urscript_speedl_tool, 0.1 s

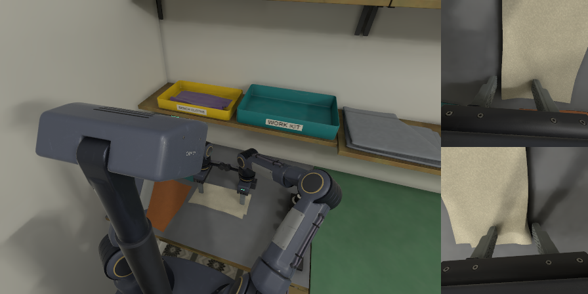R 114 805 662, 0 100 0, 33 0 94, 57. L -69 805 725, 0 100 0, -33 0 -95, 57. Base. Camera 819, 1 62 78, 100 -1 0

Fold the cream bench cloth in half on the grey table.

speedl(in_tool([-0.003, -0.027, -0.003, 0.00, 0.00, 0.00]), a=5) # right
rq_move(121) # right
speedl(in_tool([-0.001, 0.026, 0.000, 0.00, 0.00, 0.00]), a=5) # left
rq_move(121) # left
set_base([0.000, 0.000, 0.00])
